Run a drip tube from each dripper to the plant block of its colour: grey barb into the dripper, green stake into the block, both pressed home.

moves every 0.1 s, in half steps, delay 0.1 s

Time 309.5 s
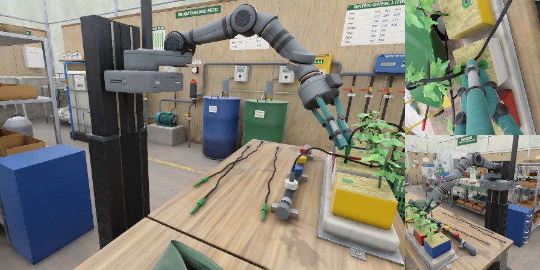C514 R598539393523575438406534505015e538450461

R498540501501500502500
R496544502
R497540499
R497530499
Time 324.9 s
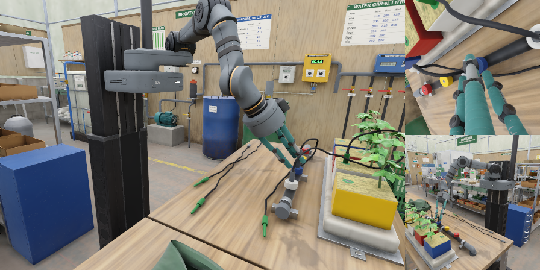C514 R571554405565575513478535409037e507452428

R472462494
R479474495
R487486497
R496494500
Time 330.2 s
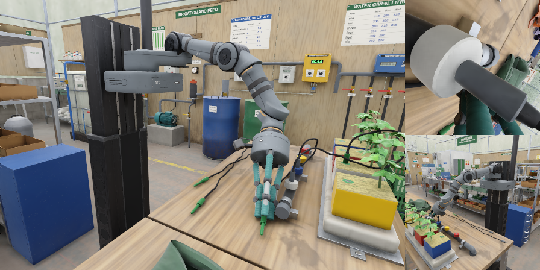C514 R540573362479567428574463444016e527481444

hold
hold
R501486502508504494500
R504462507513508486500
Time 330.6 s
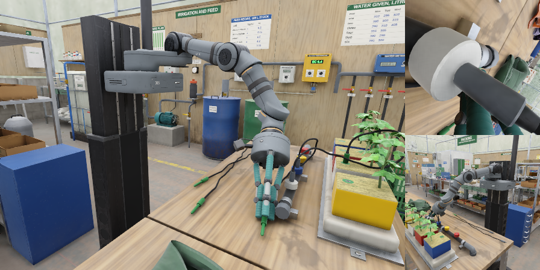C514 R540573362479567429574463443015e527481444

R510428515516508483500
R516404523518510482500
R522394529520510481500
R521400537520510483500
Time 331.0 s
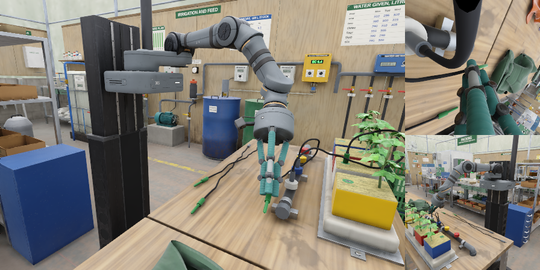C514 R542557366484577439564461434015e525463442

R523408545520512483500
R528416555520512481500
R534432566520512481500
R535446574520510483500e490442530
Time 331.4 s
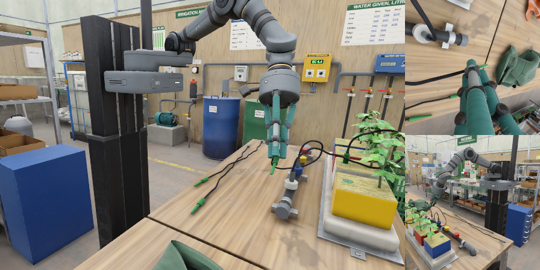C514 R548538376491587451554463424015e523439445

R537462578520510483500
R541472580520510481500
R541480580520510481500
R541484580520510483500
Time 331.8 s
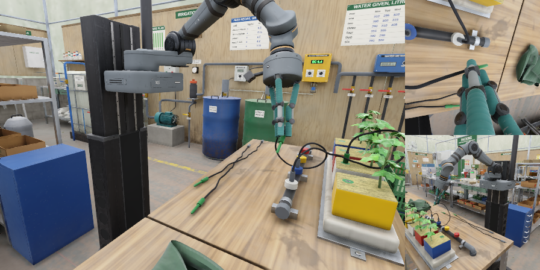C514 R556530392500593464543467416015e521429451

R538486579522512482500
R538486579521510480500
R542486578520510481500
R546488573520510481500
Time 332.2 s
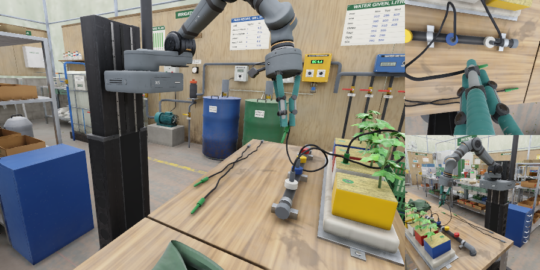C514 R564527409510597477532475409015e520423457

R553488569520510481500
R559490562520510481500
R564490555520510481500
R567492549520510481500e512514505
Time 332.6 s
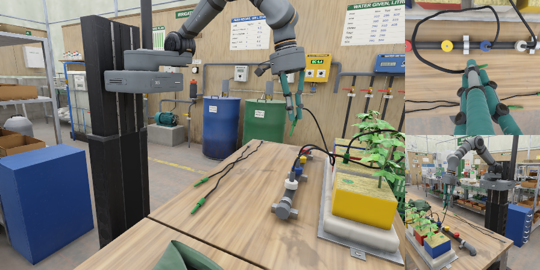C514 R576525423521597489522484404015e520421461

R574494543520510481500
R577494537520510481500
R581494531519510479500
R581496526520510478500
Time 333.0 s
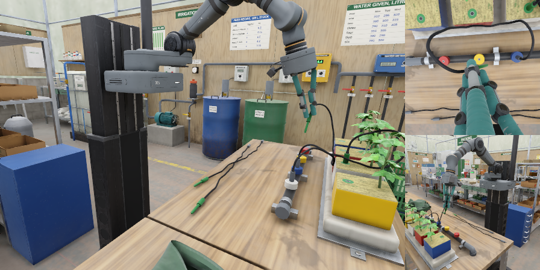C514 R592523432533594500513495401015e524424461

R579496527519510479500
R579496527519510479500
R580498529519510479500
R579500527519512479500
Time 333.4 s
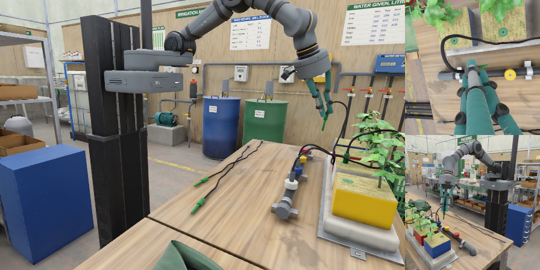C514 R608523438546588510506508401015e529430459

R578506525519512479500
R574510525519510479500
R559518519519510479500
R542522512517510480500
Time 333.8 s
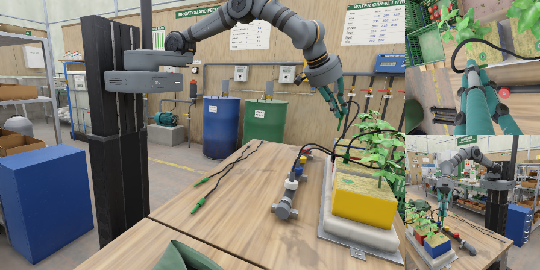C514 R624524444559579518500522402015e534439458

R522522504512508485500
R506518499508506489500
R499512498
hold
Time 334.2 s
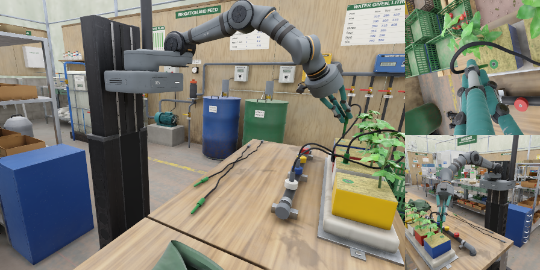C514 R629528445567571521497530405015e535447457

R500502500
hold
R499502498
R497512499501500502500
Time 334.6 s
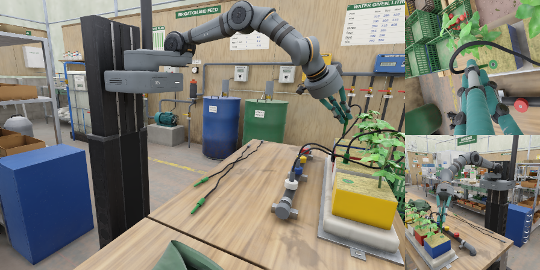C514 R629529445567571520497530405015e535448457

R496522497504500503500
R498522496
R500520496501500502500
R499520498
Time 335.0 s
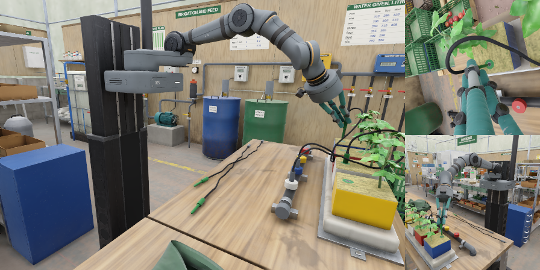C514 R628533444566572522497532405015e536450456

R500520500
R500526500
R500532500
R500534500
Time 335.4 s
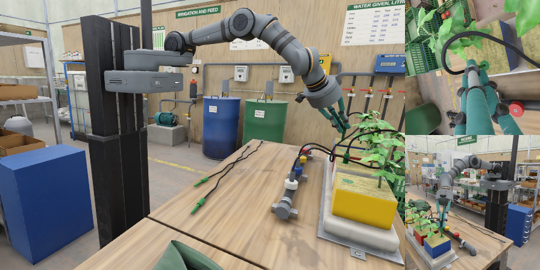C514 R628538444566572522497531405015e537453455

R498536501
R498538501
R498544501
R500536500
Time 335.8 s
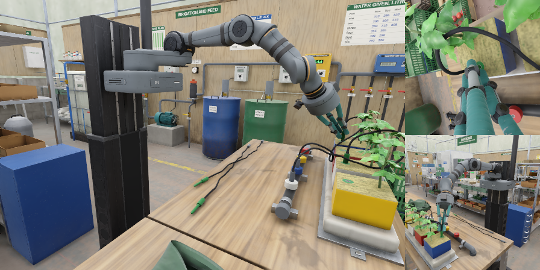C514 R628543444567571522497531405015e537459455

R500526500
R500530500
R500532500
hold
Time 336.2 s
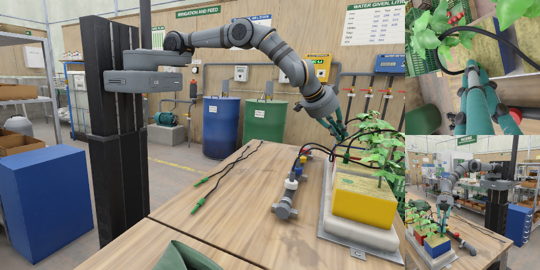C514 R628545444568570522498532405015e537461454

hold
R500520500
R500508500
R500502500
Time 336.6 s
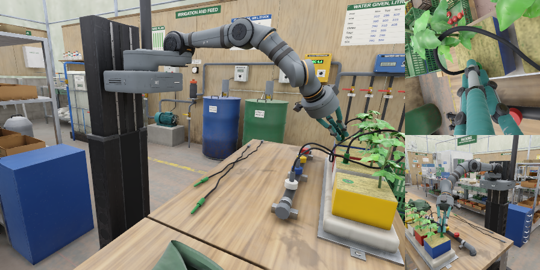C514 R628545444568570522498532405015e537461454

R500498500
hold
R499498498500500500511
hold
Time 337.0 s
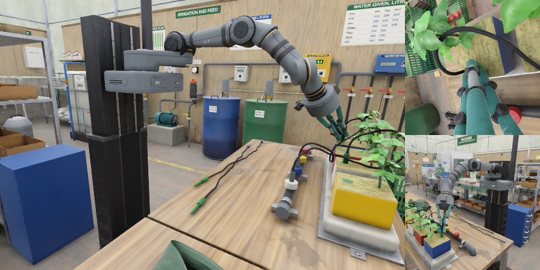C514 R628544444566572522497531405015e537459455

hold
hold
R500498500500500500514
R489486496
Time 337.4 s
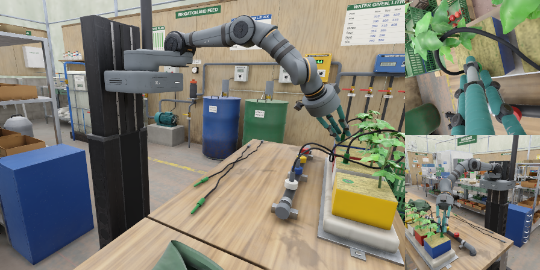C514 R628544444566572522497531405027e537459454

R478474493500500500517
R470464490
R472462494501500502500
R481472494
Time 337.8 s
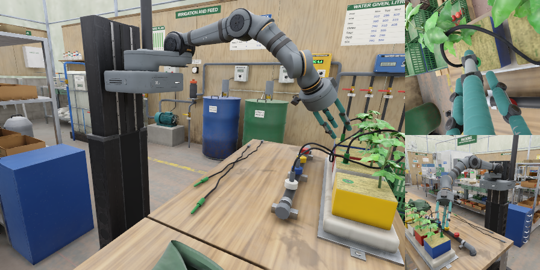C514 R623538442567572521497531405046e534454455

R489486496
R495496498
hold
hold
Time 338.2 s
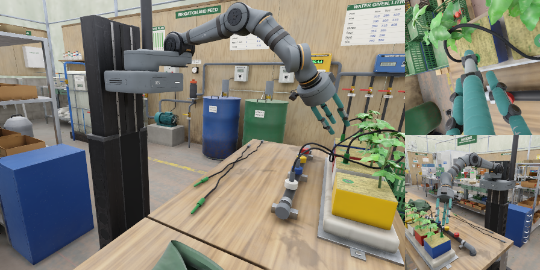C514 R621535442566572521496532405046e532450455

hold
R487498496507510505506
R470496489514518513500
R448494482518522518500
R431494475521524519500
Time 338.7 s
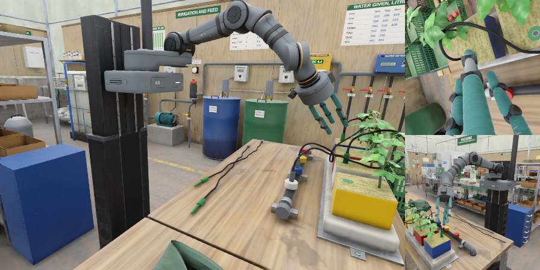C514 R618535441564574521489536407051e531447454

R424494469522526520500
R422492470522526520500
R423492472522524520500
R424494469522524520500
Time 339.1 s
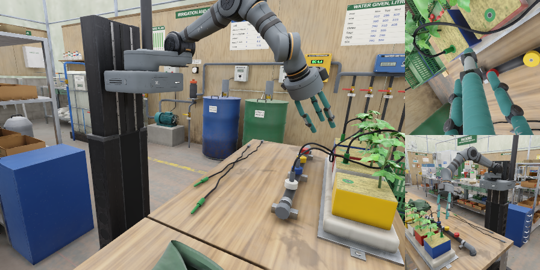C514 R603533435558579521466546418052e526438450

R424494469523526520500
R424492469522526520500
R425492471522524520500
R426492473523524522500
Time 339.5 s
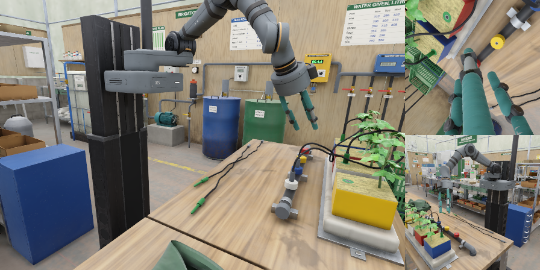C514 R586531429550583523445552434052e519431444

R423496481523524522500
R423498494522524520500
R436502524522526520500
R456508554522526520500
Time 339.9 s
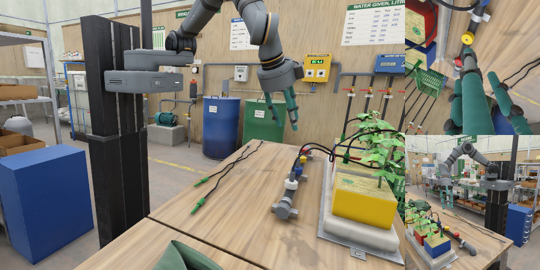C514 R570530425543586528427551454052e513426439

R482512574522524520500e506496533
R501514582522524520500
R513514583522524520500
R517514581522526520500
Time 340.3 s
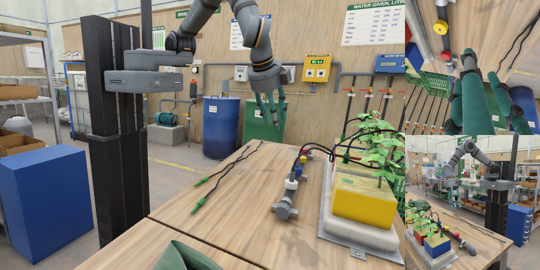C514 R565532439536586535414545478052e513425444

R518512580522526520500
R519512582521524519500
R519512582521524519500
R518514580521526519500
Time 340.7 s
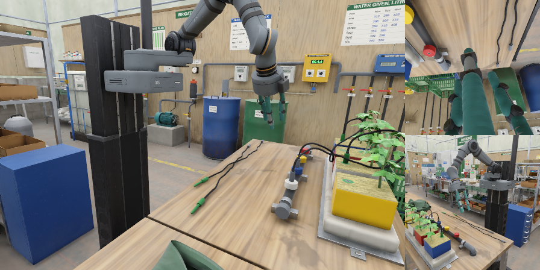C514 R569535456531585542406533501052e519426451

R518516579522526518500
R518518576522526518500
R521522577521524519500
R520526575521524519500
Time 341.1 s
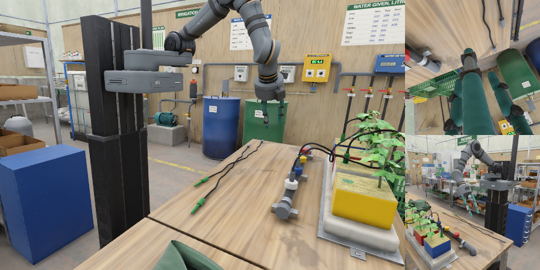C514 R573538473528582550405518524052e525429457

R518530571521526519500
R517534570521526519500
R517540568521526519500
R517544565522526518500
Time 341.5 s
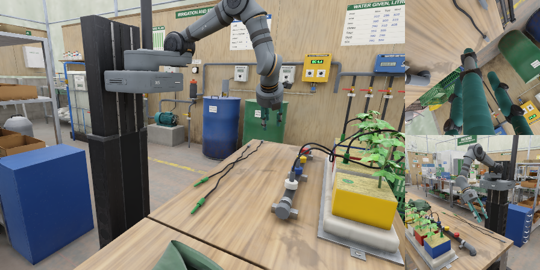C514 R577545489526578557410498543052e532437462

R517548559520526517500
R516548554520526517500
R512542546520526517500
R511534535520524517500
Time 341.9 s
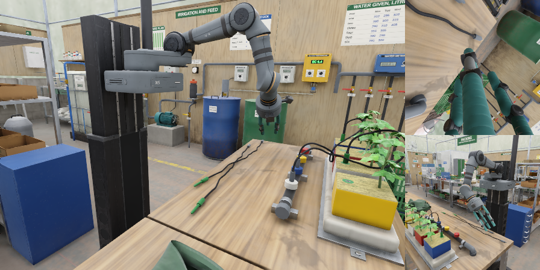C514 R580555502527572564421478557052e538448466

R508522521515520512500
R505512511511514508500
R503504505505506504500
hold
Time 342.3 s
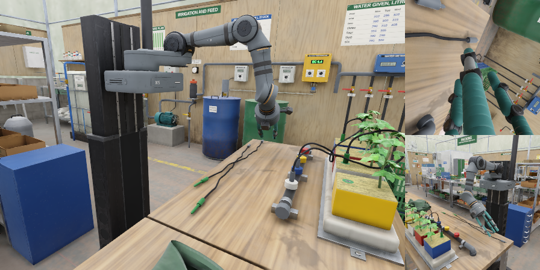C514 R582560508529567568433463564052e540456466

hold
R499500498
R498502501500500500472
R494506510
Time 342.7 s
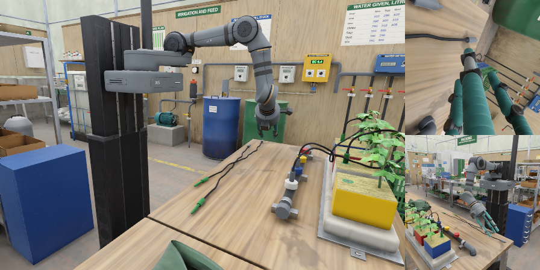C514 R582561508529567568433463565052e541456466

R489512523
R484520535
R482526540
R487530540
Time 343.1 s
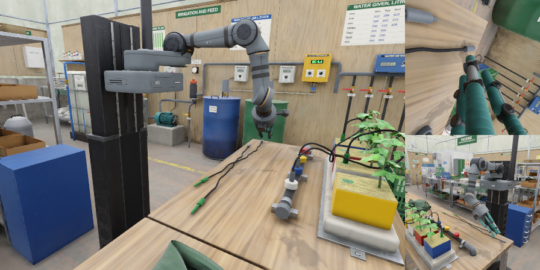C514 R579564514529567568433463565025e541458469

R493534535500502500500
R498532528
R501526520
R504518512
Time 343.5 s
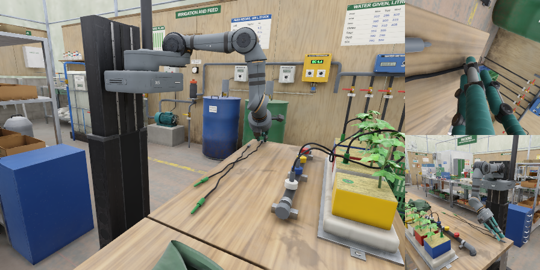C514 R578571521529567568434462565024e541464475

R504510507499500498476
R502506504
R502508504
hold
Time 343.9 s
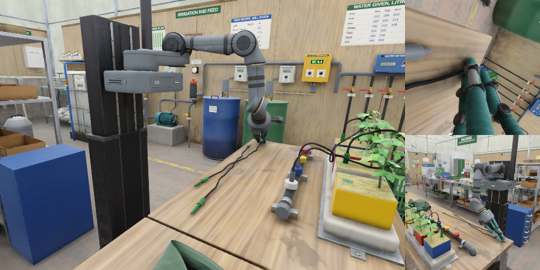C514 R578572522530567568434463565017e542466476

R503506501
hold
hold
R503488496488496499500
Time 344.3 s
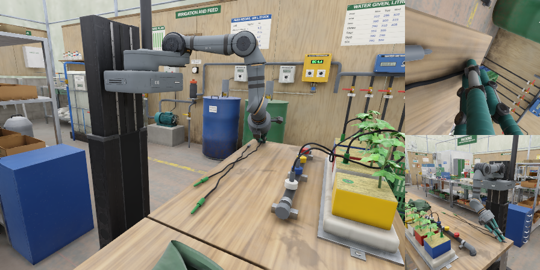C514 R578573522530567568434463565015e542467476

R502468490476492501500
R496440479468488503500
R491424469465488502500
R489422456464486500500
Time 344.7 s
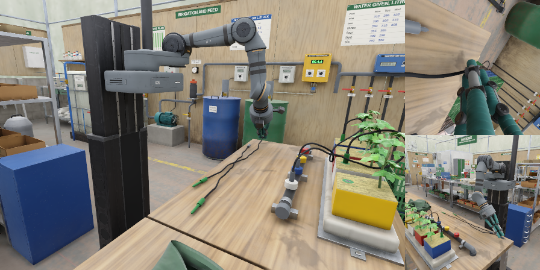C514 R578564519526578557430475567014e541454481

R487430448465486502500
R484442438465486502500
R482454433465486502500
R480466429463486503500
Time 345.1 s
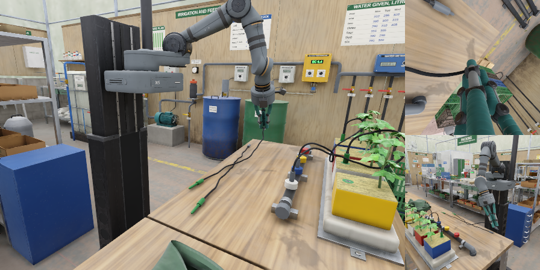C514 R575550507521590537423492564014e535432485

R481474427463488503500
R483482423463488503500e486466503
R488488423465488502500e491476500
R497492428465488502500e498484501
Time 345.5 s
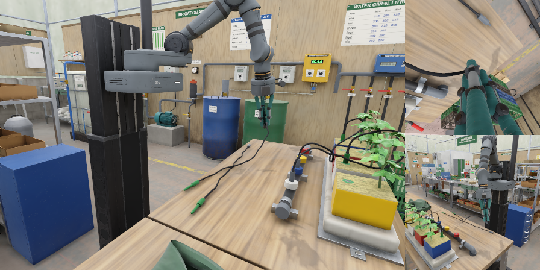C514 R572545492518597515418506556014e531422486

R504494433467488501500e497494508
R518496435469488500500e494510519
R529494434467488501500
R542494436462488501500
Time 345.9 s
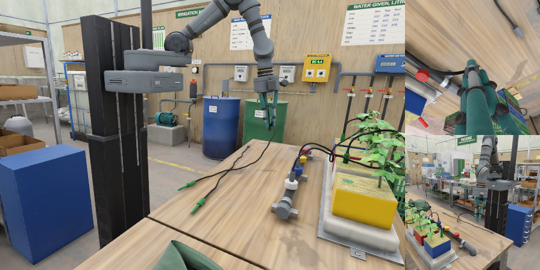C514 R574543478517598494413517546014e530420487

R555496441460488500500
R565498447460488500500
R570498453460488500500
R571502459462488499500
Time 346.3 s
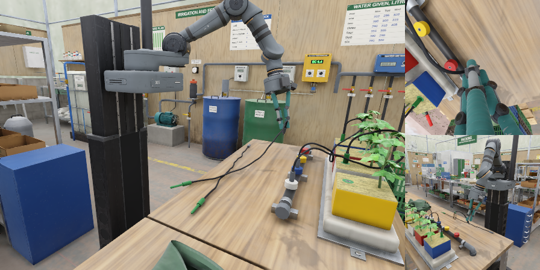C514 R586543466517594470409527532014e533428493

R570508462462488499500
R561516466462486499500
R545524475461486498500
R529524487467488497500
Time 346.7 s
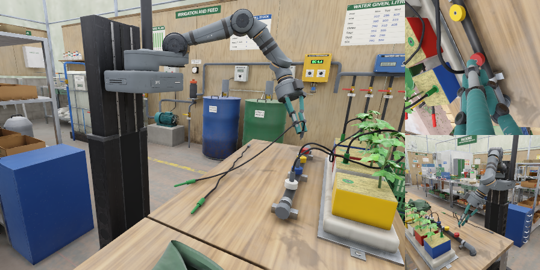C514 R599545459520583448406532515014e540442498

R515518495477492498500
R505510497487496500500
hold
hold
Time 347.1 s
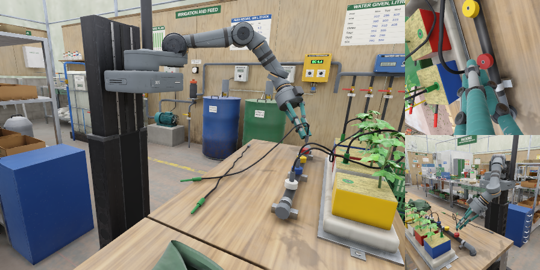C514 R602549458524575438406534505014e542453504

hold
hold
R500502500
hold
R499504498
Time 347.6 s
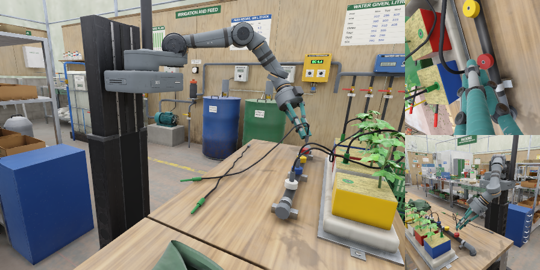C514 R602549458524575438406534505014e542453504

R495512496
R495516496499500498500
R496514497
R498512501
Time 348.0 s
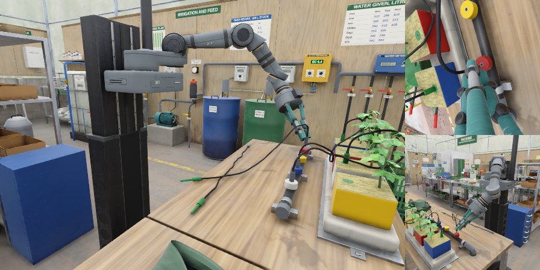C514 R601551457524574438406535505014e542455504

R500512500
R500516500
R499518498
R498522501
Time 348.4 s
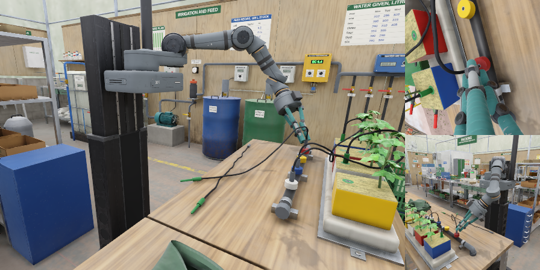C514 R601553457524574437407535505014e542457504

R498524501
R498526501
R498526501
hold
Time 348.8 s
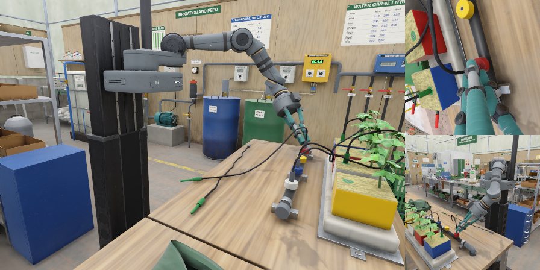C514 R601554457525573436407537505014e542459505

hold
R498526501
R498528501
R498528501
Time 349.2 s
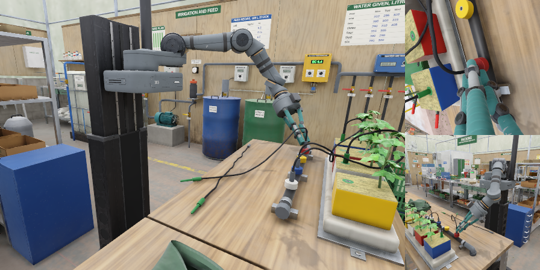C514 R601555457525572436407537505014e542459505

R498528501
R498528501
R498530501
R498532501
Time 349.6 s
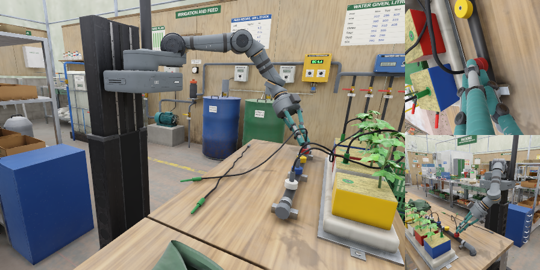C514 R601555457525572436407537505015e542460505

R498534501
hold
hold
hold
R497520499
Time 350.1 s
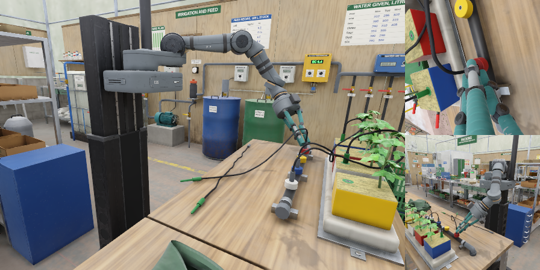C514 R601556457526572435407537504015e542461505

R500508500
R500502500
R500498500
hold
